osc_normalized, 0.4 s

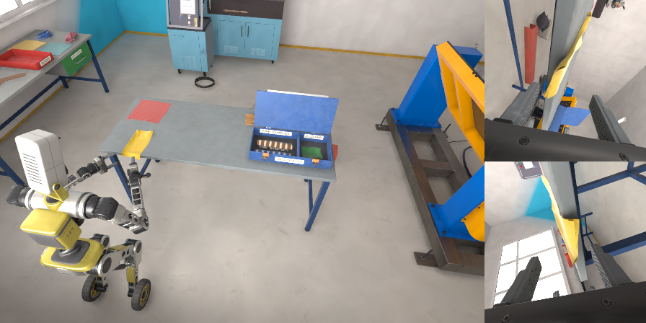R 571 -55 20, 88 46 -13, -15 1 -99, 69. L 572 88 29, 85 -50 -17, 20 0 98, 70. Base. Camera -553 -940 1386, 68 8 -73, 15 -99 2

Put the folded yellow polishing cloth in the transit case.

[0.090, 0.090, -0.115, -0.006, -0.164, -0.010, -0.29, 0.092, -0.088, -0.169, 0.005, -0.221, 0.009, -0.27, 0.000, 0.000, 0.000]
